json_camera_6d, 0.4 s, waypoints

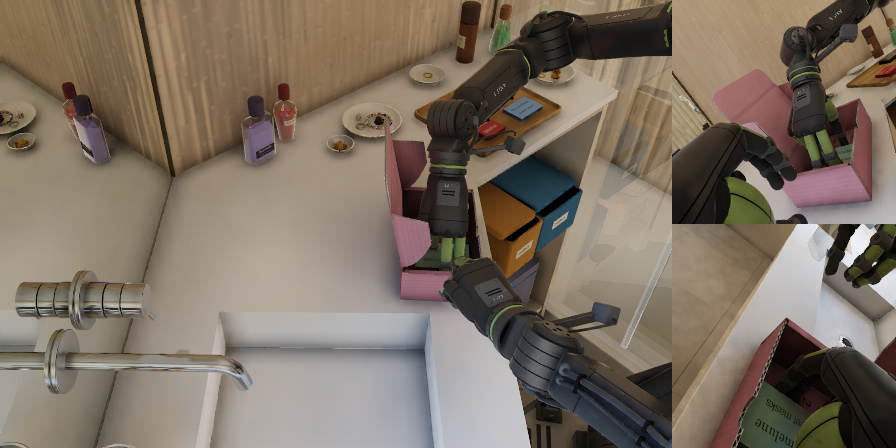R 188 50 1177, 1 73 68, -12 68 -73, 55, tips 15 11 125, 24 81 125, 6 81 125, -10 43 55, -22 42 50. L 192 103 995, -8 28 96, 36 90 -23, 29, tips 15 -25 124, 23 -69 125, 6 -69 125, -10 -40 66, -22 -39 60. Base. Camera 1715, 0 -73 -68
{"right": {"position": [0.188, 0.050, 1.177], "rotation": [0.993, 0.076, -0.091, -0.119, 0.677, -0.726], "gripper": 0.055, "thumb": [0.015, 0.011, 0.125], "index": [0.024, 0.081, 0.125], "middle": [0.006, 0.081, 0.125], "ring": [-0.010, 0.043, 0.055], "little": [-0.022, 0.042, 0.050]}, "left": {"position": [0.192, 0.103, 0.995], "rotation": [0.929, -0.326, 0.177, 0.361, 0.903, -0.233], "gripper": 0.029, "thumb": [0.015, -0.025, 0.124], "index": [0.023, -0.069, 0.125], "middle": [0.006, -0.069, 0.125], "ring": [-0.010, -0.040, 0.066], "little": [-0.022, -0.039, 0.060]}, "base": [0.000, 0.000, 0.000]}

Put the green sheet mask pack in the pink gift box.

{"right": {"position": [0.188, 0.057, 1.184], "rotation": [0.993, 0.079, -0.089, -0.119, 0.677, -0.726], "gripper": 0.060, "thumb": [0.014, 0.007, 0.124], "index": [0.024, 0.085, 0.125], "middle": [0.007, 0.085, 0.125], "ring": [-0.011, 0.042, 0.056], "little": [-0.022, 0.042, 0.050]}, "left": {"position": [0.192, 0.103, 0.995], "rotation": [0.929, -0.326, 0.177, 0.361, 0.903, -0.233], "gripper": 0.029, "thumb": [0.015, -0.025, 0.124], "index": [0.023, -0.069, 0.125], "middle": [0.006, -0.068, 0.124], "ring": [-0.011, -0.040, 0.066], "little": [-0.022, -0.039, 0.059]}, "base": [0.000, 0.000, 0.000]}
